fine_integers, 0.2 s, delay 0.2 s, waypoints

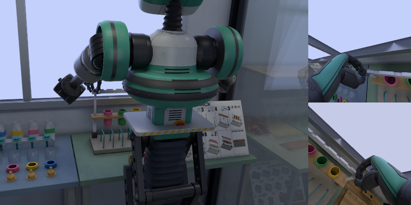R 571 -129 290, 0 0 -100, 99 15 -1, 21, tips 14 29 124, 23 63 125, 7 67 125, -10 40 64, -22 39 58. L 569 173 288, -1 0 -100, -85 -53 1, 23, tips 16 -28 124, 23 -66 126, 6 -67 125, -10 -41 64, -21 -39 58. Base. Camera -944 391 724, 89 -33 -31, -32 -94 6
57059,-12894,29043,-20471,-23813,92,2145,1429,2851,12400,2334,6332,12514,673,6660,12504,-989,4034,6361,-2155,3895,5781,56947,17292,28828,27429,-15168,-110,2327,1610,-2849,12377,2344,-6623,12553,598,-6729,12491,-1004,-4056,6421,-2132,-3936,5814,0,0,0

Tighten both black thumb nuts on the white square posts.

57015,-12640,29072,-27933,-14544,66,378,1624,3921,12114,2279,5892,12360,563,6002,12299,-984,4029,5934,-2039,3995,5438,56961,17307,28947,19827,-24289,64,0,1545,-4401,11981,2214,-5354,12222,586,-5890,12213,-997,-4047,5981,-2028,-3912,5437,-4,50,-3
